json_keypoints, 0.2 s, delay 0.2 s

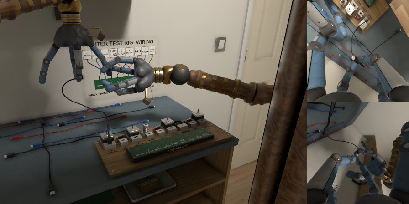R 599 173 238, 32 95 0, 0 0 100, 24, tips 0 -22 179, 146 0 158, 0 22 179, -143 0 160. L 630 267 244, 0 0 -100, -100 0 0, 6, tips 0 13 178, 116 0 177, 1 -13 178, -116 0 177. Base. Camera -177 386 451, 82 -44 -37, -47 -88 1
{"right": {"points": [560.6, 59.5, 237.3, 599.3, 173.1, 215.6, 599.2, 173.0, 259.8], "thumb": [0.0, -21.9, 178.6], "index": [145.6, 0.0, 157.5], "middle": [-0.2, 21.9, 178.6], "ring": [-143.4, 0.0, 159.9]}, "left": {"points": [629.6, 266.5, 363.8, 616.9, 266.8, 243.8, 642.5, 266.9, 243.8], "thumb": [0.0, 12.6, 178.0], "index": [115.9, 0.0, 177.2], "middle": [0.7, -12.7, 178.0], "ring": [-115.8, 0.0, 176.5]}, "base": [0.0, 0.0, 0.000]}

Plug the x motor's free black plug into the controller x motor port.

{"right": {"points": [581.8, 119.5, 237.2, 621.7, 232.7, 215.2, 621.6, 232.7, 259.5], "thumb": [0.0, -22.0, 178.7], "index": [145.2, 0.0, 158.0], "middle": [-0.2, 22.4, 178.5], "ring": [-146.7, 0.0, 157.0]}, "left": {"points": [629.3, 266.6, 363.8, 619.5, 266.9, 243.8, 639.5, 266.9, 243.8], "thumb": [0.0, -3.9, 167.8], "middle": [0.5, 11.9, 161.8], "ring": [-116.4, 0.0, 176.6]}, "base": [0.0, 0.1, 0.000]}
